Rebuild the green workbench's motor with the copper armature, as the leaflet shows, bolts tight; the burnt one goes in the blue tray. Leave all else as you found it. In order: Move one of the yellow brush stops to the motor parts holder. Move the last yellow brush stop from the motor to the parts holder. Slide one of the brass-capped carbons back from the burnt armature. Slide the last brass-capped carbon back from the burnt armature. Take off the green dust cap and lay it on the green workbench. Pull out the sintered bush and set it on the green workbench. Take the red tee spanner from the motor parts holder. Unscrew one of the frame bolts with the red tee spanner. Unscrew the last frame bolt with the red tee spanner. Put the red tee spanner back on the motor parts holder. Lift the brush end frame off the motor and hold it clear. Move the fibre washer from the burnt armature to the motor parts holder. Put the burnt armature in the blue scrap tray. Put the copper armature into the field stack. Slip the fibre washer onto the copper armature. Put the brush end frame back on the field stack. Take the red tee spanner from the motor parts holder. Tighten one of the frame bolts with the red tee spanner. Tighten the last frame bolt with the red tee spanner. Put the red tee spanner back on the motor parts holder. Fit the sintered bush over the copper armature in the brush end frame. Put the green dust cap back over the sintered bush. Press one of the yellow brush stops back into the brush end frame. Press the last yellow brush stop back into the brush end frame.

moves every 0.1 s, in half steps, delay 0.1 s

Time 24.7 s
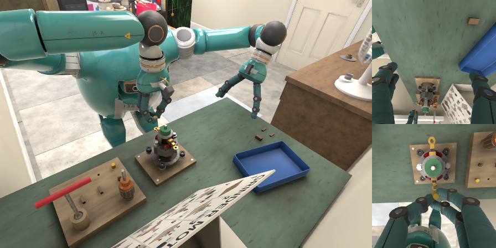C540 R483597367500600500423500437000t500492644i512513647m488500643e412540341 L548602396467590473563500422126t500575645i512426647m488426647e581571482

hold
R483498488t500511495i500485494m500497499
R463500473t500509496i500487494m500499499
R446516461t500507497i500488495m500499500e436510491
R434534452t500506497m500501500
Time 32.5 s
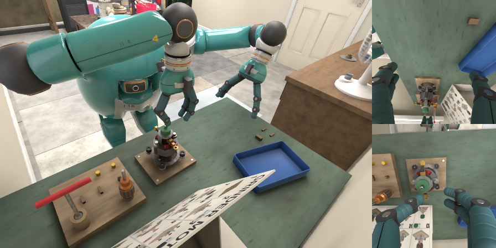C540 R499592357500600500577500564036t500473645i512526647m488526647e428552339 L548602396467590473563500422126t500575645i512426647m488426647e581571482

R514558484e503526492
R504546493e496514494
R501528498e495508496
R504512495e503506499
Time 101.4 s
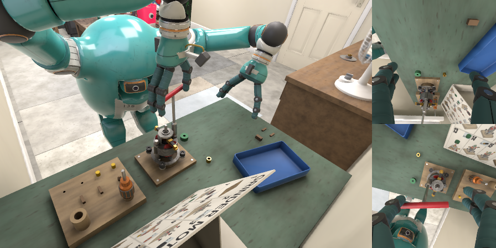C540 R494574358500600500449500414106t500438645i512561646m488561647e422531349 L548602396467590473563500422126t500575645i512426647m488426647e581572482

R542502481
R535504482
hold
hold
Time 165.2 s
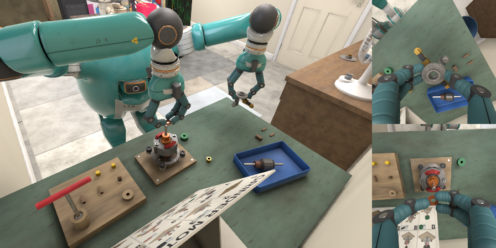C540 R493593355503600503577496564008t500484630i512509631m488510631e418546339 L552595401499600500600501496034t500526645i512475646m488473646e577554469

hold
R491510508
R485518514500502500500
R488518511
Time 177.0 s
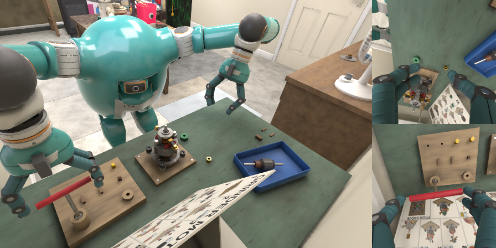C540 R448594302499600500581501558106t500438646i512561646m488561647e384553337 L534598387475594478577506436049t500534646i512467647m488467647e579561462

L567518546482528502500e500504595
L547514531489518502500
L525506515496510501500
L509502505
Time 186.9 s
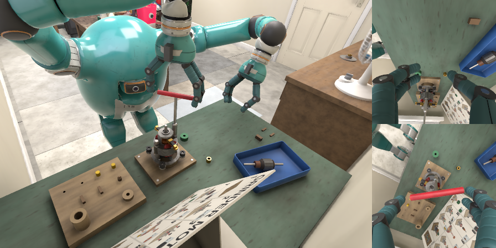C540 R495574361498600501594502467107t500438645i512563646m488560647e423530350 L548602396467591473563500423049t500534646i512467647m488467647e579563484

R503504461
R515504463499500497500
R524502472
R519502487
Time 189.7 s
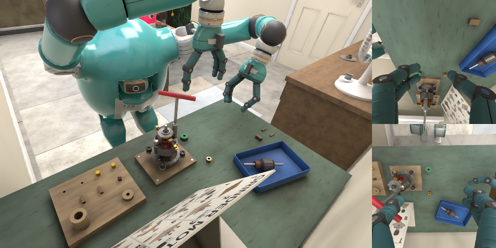C540 R517574380499600500573501568106t500438645i512562647m488561647e446533360 L548602396467591473563500423049t500534646i512467647m488467647e579563484

R462502401500466500500e457516454
R407500426498466499500e407506433
R377500477498466499500e387502434
R375500540500466500500e393496455
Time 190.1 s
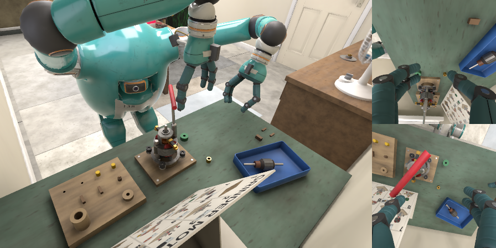C540 R506575362500600500553500585106t500438645i512562647m488561647e438537351 L548602396467591473563500423049t500534646i512467647m488467647e579563484

R409500589500466500500e436486485
R459498621499466502500
R516500615501468503500t500501500
R571500583501468503500 L502502501
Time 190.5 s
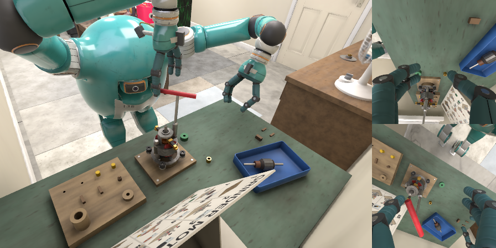C540 R490574382500600499529501596107t500437645i512562647m488561647e424535347 L547602396467591473563500423049t500534646i512467647m488467647e579563484

R593500525502466501500e586506540
R589502462500466500500e560518522
R550502414500466500500e521526494
R494502386500466500500e472526465
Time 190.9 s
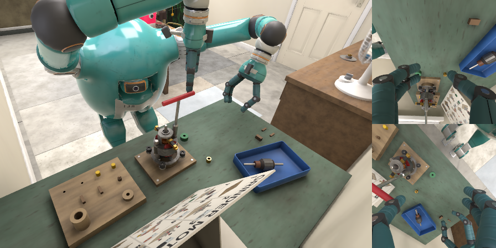C540 R508575383499600500504500600106t500438645i512562647m488561647e441536354 L548602396467591473563500423049t500534646i512467647m488467647e579563484

R435500393501466498500e424522445
R388500432499466497500t500499500e386510443
R370500490498466499500e377490463
R382500549500466500500e402484484
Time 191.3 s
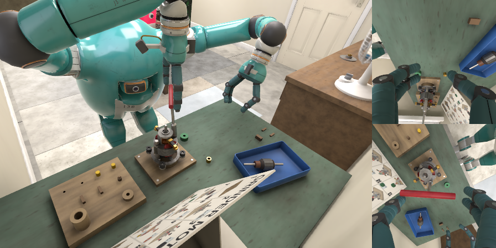C540 R492575364501600500478500597106t500438645i512562647m488561647e427540344 L548602396467591473563500423049t500534646i512467647m488467647e579563484

R425500591499466502500e460484501
R484500609499468502500e526480517
R541500592501466503500e573484527
R585500550501466503500e595496530
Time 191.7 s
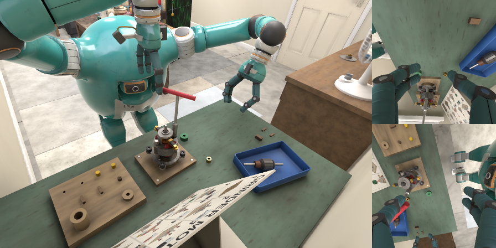C540 R480575383501600499454501589106t500437645i512562647m488561647e417536344 L547602396467591473563500423049t500534646i512467647m488467647e579563484

R597500488502466501500e580512521
R580502426500466500500e546526503
R531502390501468498500e498528482
R470502382501468498500e437512468
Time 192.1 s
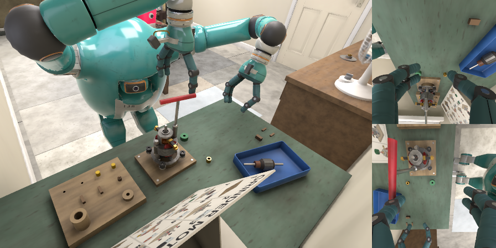C540 R498575376499600500432499573106t500438645i512562647m488561647e433538348 L548602396467591473563500423049t500534646i512467647m488467647e579563484

R431500405498470499500e412506466
R421500448498474499500e419508472
R460502482498482499500e458508486
R522502497
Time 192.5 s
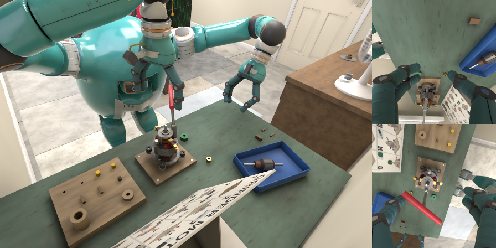C540 R485575360500600500418500558106t500438645i512562647m488561647e418541341 L547602396467591473563500423049t500534646i512467647m488467647e579563484

R548504501
R529502501
hold
hold
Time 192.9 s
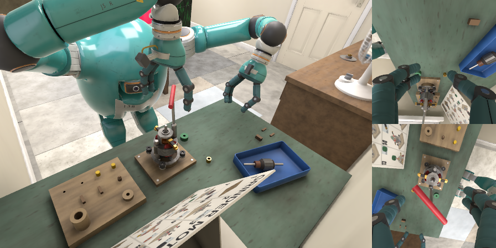C540 R491576360500600500417500556106t500438645i512562647m488561647e422542342 L548602396467591473563500423049t500534646i512467647m488467647e579563484

hold
hold
hold
R502500501t500504500i500496500m500497500
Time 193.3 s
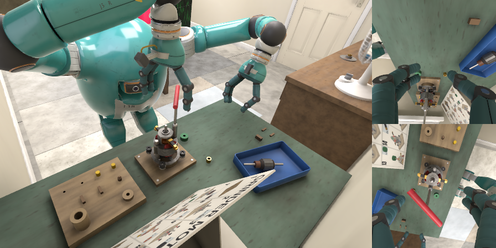C540 R491576360500600500417500556106t500438645i512562647m488561647e422542342 L548602396467591473563500423049t500534646i512467647m488467647e579563484

R506500500t500512500i500488500m500489500
R510500501t500512500i500488500m500488500
R510500501t500509500i500488500m500489500
R510500501t500505500i500488500m500488500
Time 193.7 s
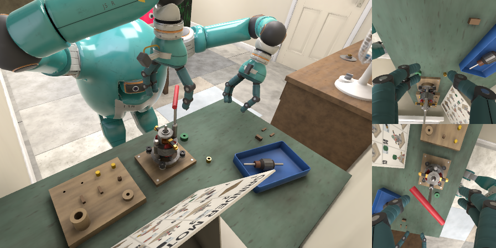C540 R493576360500600500417500556086t500448645i512551646m488551647e424542342 L548602396467591473563500423049t500534646i512467647m488467647e579563484

R509500503t500504500i500489500m500489500
R508502503t500505500i500495500m500495500
R508502501t500507500i500496500m500496500
R508500501t500499500
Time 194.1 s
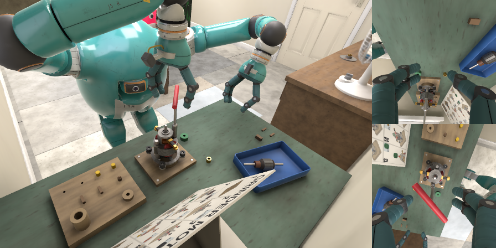C540 R495576360500600500417500556070t500453645i512541647m488541647e425542343 L548602396467591473563500423049t500534646i512467647m488467647e579563484

R506500500t500507500i500490499m500490499
Rt500504500i500499500m500499500
Rt500509499i500495499m500495499
Rt500502500i500504500m500504500
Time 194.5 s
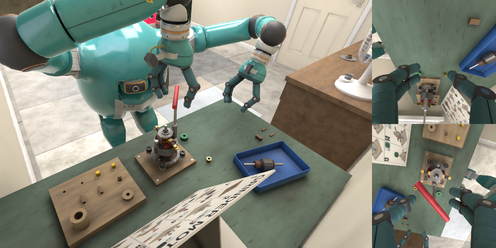C540 R496576360500600500417500556060t500459646i512536646m488536646e427542343 L548602396467591473563500423049t500534646i512467647m488467647e579563484

hold
R499500502500508500500
R499500502500542500500
R497500503500580500500e491482508
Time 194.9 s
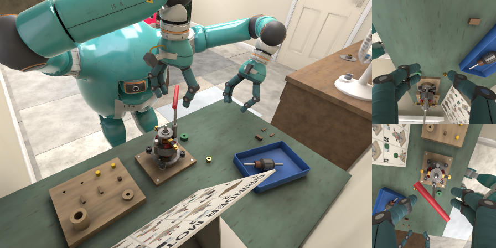C540 R496576361500600500421500562061t500460645i512539646m488539646e427542343 L548602396467591473563500423049t500534646i512467647m488467647e579563484

R496498505502598501500
R498498506502602501500e488476511
R499500504500602500500
R499500504500600500500
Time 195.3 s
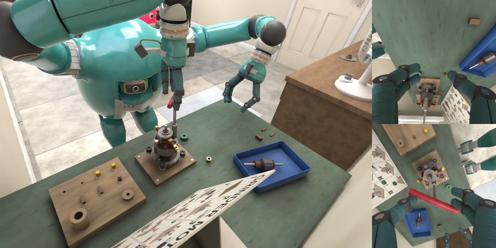C540 R495576361500600500473500596061t500460646i512539646m488539646e425537345 L548602396467591473563500423049t500534646i512467647m488467647e579563484

R500500506501600498500e492478512
R502500507501600498500
R503500505502602501500e495478515
R503500503502602501500
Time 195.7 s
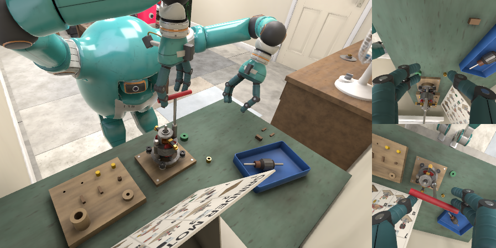C540 R495576363500600500556500583062t500460646i512539646m488539646e423533348 L548602396467591473563500423049t500534646i512467647m488467647e579563484

R505498504500600500500
R506500502500600500500e503492505
R504500501503600499500
R504500499503602499500e504500501
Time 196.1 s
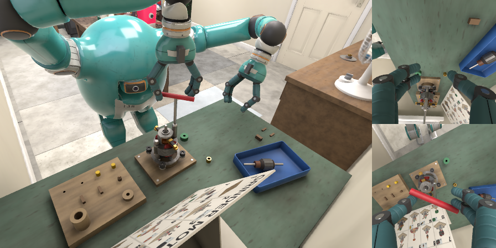C540 R496576363500600500598500521062t500460646i512539646m488539646e423529350 L548602396467591473563500423049t500534646i512467647m488467647e579563484

R504500499500602500500
R506500500500598500500e506504500
R505498497500588500500
R503500497500576500500
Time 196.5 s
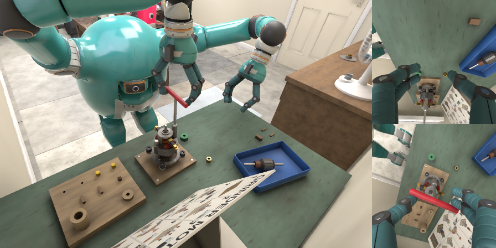C540 R497576363500600500586500449062t500460646i512539646m488539646e424529351 L548602396467591473563500423049t500534646i512467647m488467647e579563484

R503500499500570500500e501504498
R501500498501568498500
R501502496502568501500
R501500496502568501500e501496503
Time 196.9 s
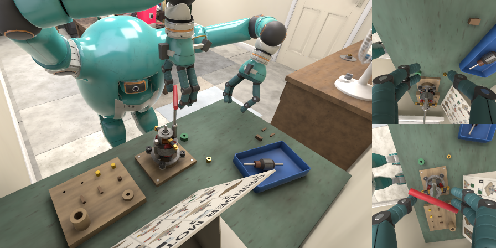C540 R498576363500600500548500412062t500460646i512539646m488539646e425529351 L548602396467591473563500423049t500534646i512467647m488467647e579563484

R501500496500568500500e501502498
R501500496500570500500
R499500496500570500500e500500500
R499500496500568500500e499504496
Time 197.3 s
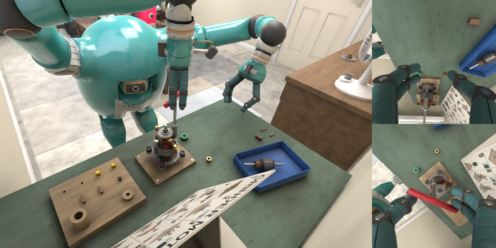C540 R498576362499600500497500400062t500460646i512539646m488539646e425529351 L548602396467591473563500423049t500534646i512467647m488467647e579563484

R499500496500568500500
R499500497500568500500
R499500497500568500500e496502499
R497500497500570500500m500500501
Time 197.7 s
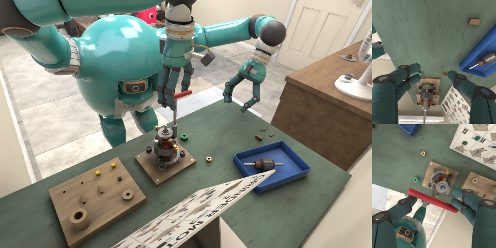C540 R498576361500600500454500411062t500460646i512539646m488539646e424528351 L548602396467591473563500423049t500534646i512467647m488467647e579563484

R497500497500580500500
R497498497500582500500
R497500497500552500500m500499500
R498500499501518498500m500498500
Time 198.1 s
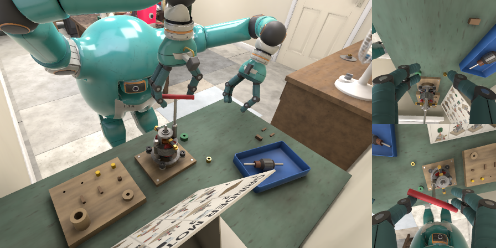C540 R497576360499600500411499455063t500459646i512539646m488540647e424527352 L548602396467591473563500423049t500534646i512467647m488467647e579563484

hold
hold
R500500500500486500500t500499500i500502501m500501500
R500500500500470500500m500501499
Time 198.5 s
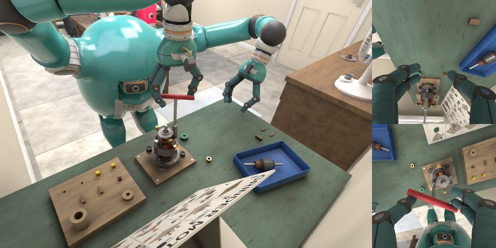C540 R497576360500600500410500457063t500459646i512539646m488539647e423527352 L548602396467591473563500423049t500534646i512467647m488467647e579563484

R500500500500466500500
R500500500499470502500
R500500500499482502500m500501500
hold
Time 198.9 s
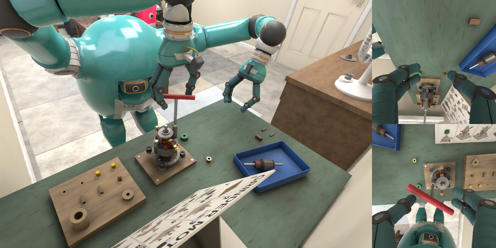C540 R497576360499600500422499437065t500458646i512541647m488540646e424529351 L548602396467591473563500423049t500534646i512467647m488467647e579563484

hold
R500482500501498498500
R500468500500494500500t500505500i500497500m500496500
R500474500500478500500t500502500i500498500m500498500e504492508
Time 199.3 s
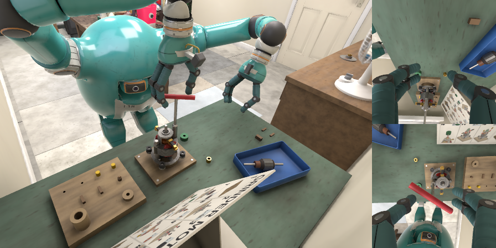C540 R497573360500600500424500435065t500458646i512541647m488541647e424529351 L548602396467591473563500423049t500534646i512467647m488467647e579563484

R499490502500458500500t500506499i500495499m500495499e502500501
R497498501500434500500t500499500i500499500m500501500e503510492
R497500501498414499500m500501500
R499500502498402499500
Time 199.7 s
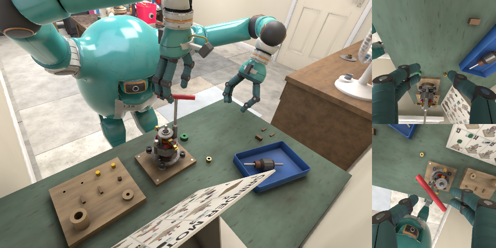C540 R497571361500600500454500411059t500462645i512538647m488538646e424529351 L548602396467591473563500423049t500534646i512467647m488467647e579563484

R497500501499398502500i500501500
R499500502499398502500e505516491
R499500502500398500500
R499500504500398500500
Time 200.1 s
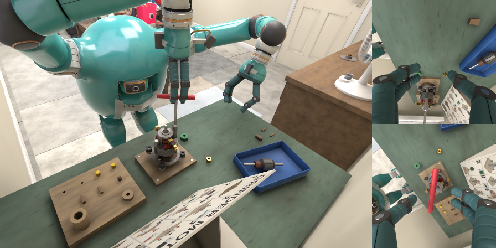C540 R497571361500600500529500404061t500460646i512539647m488539646e426533348 L548602396467591473563500423049t500534646i512467647m488467647e579563484

R497502503498398499500
R497502503498396499500e505516491
R497500501500398500500
R499498502499398502500e502500501
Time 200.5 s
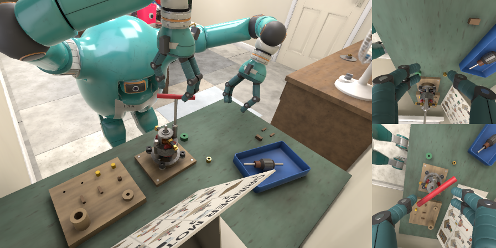C540 R496571362500600500588500453062t500460646i512539647m488539646e427537346 L548602396467591473563500423049t500534646i512467647m488467647e579563484

R499500502499398502500
R499500504500398500500e501504498
R497502501500398500500e496498501
R497498501498400499500
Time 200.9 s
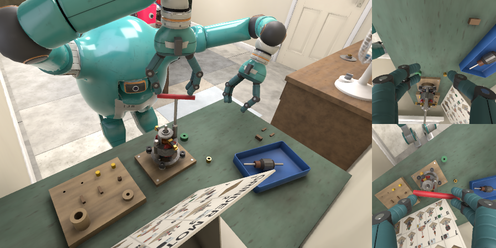C540 R496571362500600500596500528062t500460646i512539647m488539646e428539345 L548602396467591473563500423049t500534646i512467647m488467647e579563484

R499500504498408499500e493494502
R499504502500428500500
R497506501500450500500
R500522500500472500500e498510493
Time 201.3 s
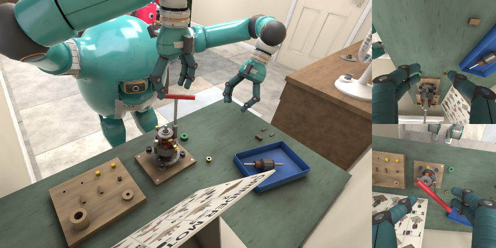C540 R495571363500600500562500578062t500460646i512539647m488539646e427538346 L548602396467591473563500423049t500534646i512467647m488467647e579563484

R500530500
R500522500500498500500
hold
hold
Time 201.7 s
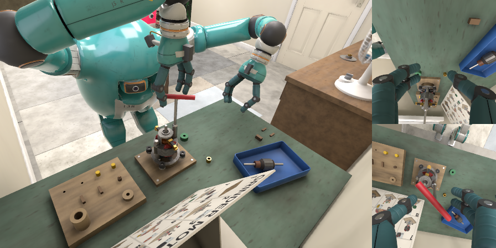C540 R495576363500600500555500583062t500460646i512539647m488539646e426540344 L548602396467591473563500423049t500534646i512467647m488467647e579563484

hold
R501500503500542500500
R503500503500582500500
R503500503500586500500e496480511
R504498501502576501500
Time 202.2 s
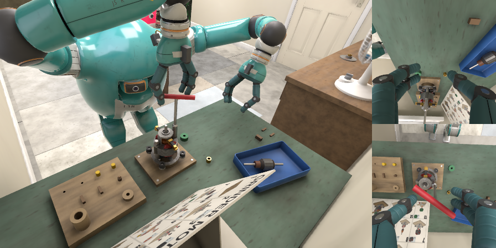C540 R495576363500600500578500563062t500460646i512539647m488539646e426539345 L548602396467591473563500423049t500534646i512467647m488467647e579563484

R504498501502570501500
R504500501501570498500
R504500501501570498500e495482509
R503498499500570500500
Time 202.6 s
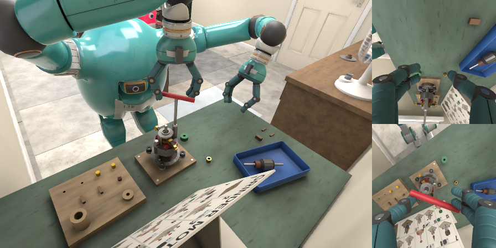C540 R496576363500600500599500512063t500459646i512539647m488540646e426536346 L548602396467591473563500423049t500534646i512467647m488467647e579563484

R503498499500570500500
R504500499500570500500
R505500497500570500500m500498501e498482512
R503498497500572500500
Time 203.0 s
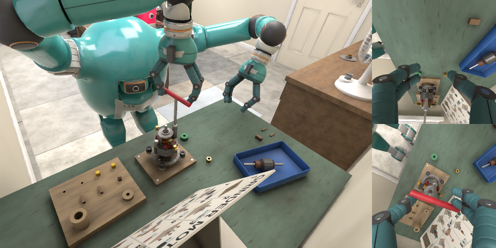C540 R497576363500600500592500462063t500459646i512539647m488540647e425533348 L548602396467591473563500423049t500534646i512467647m488467647e579563484

R501498496501572498500t500502499m500497500
R501500496501568498500
R501500496500552500500t500503499i500498499
R501498498500538500500t500507499i500495499m500495499e499488510
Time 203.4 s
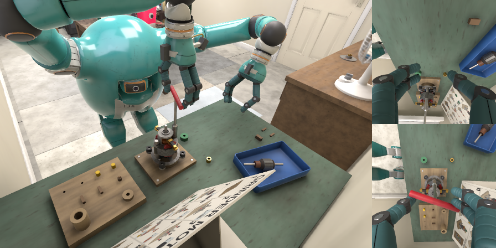C540 R498576363500600500563500422064t500458645i512539647m488540647e425530350 L548602396467591473563500423049t500534646i512467647m488467647e579563484

R499498497500530500500t500511499i500493499m500492499
R499498497500528500500t500510499i500495500m500493499
R499498497500528500500t500508499i500498500e501504496
R499498497500528500500t500505500i500502501m500494500
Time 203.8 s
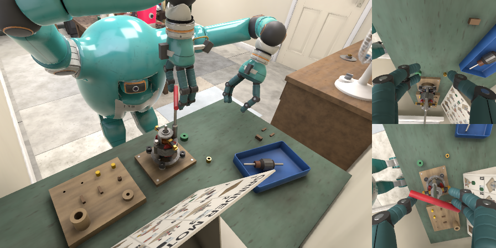C540 R498576363500600500546500411060t500460645i512534646m488540647e424528352 L548602396467591473563500423049t500534646i512467647m488467647e579563484

R499498496502528501500t500504500m500495499
R499498496502528501500t500503500i500503500m500496499
R499498497500528500500t500503500i500503500
R499498497500530500500m500497500
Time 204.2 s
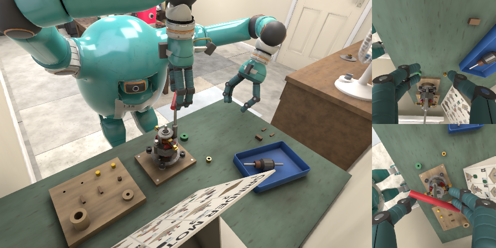C540 R498576362500600500529500404061t500459645i512535647m488541647e425529351 L548602396467591473563500423049t500534646i512467647m488467647e579563484

R497498497499530502500t500503500
R497498497499530502500
R499498497500530500500t500505500m500496500e501504498
R499500497500530500500t500506500i500498500m500494500
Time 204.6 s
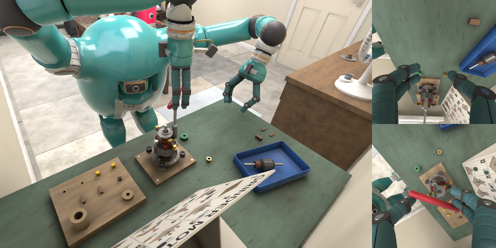C540 R498576362500600500512500401063t500459646i512537647m488541647e425528352 L548602396467591473563500423049t500534646i512467647m488467647e579563484

R497500495500530500500t500507499m500494499e502508494
R497498497500530500500
R500500500500492500500e499496504
R499500502
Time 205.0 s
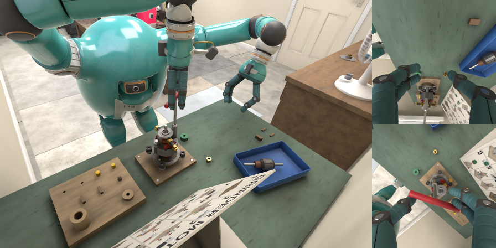C540 R498576362500600500495500400062t500459646i512535647m488541647e425530351 L548602396467591473563500423049t500534646i512467647m488467647e579563484

hold
hold
hold
R497498501500460500500t500501500i500502500m500498500
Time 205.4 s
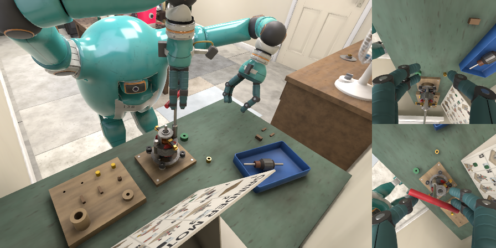C540 R498576362500600500504500400057t500462645i512535647m488539646e425529351 L548602396467591473563500423049t500534646i512467647m488467647e579563484

R497496501500420500500t500491501i500511501m500508501
R497498501498406499500t500478501i500522501m500520501e506516489
R499500504498406499500t500476500i500523500m500523500
R496500505499404502500m500516499
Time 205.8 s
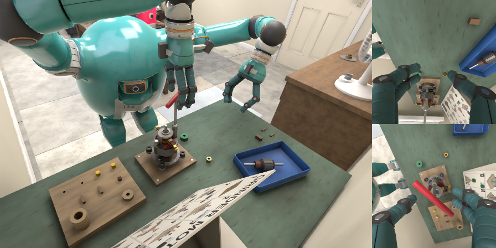C540 R498575362500600500549500413073t500455646i512545648m488545647e425532349 L548602396467591473563500423049t500534646i512467647m488467647e579563484

R497500503499404502500e506518489
R495500503500404500500i500503499
R495502503498404499500
R496502501498404499500e501518490
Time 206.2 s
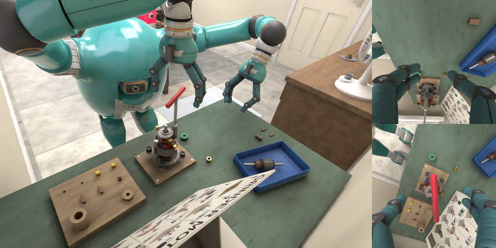C540 R497575363500600500595500468104t500439645i512560647m488560647e426536347 L548602396467591473563500423049t500534646i512467647m488467647e579563484

R496500499500404500500
R494500498500404500500 L500500500
R497500497500404500500e502510494
R504498489497402501500e503496503
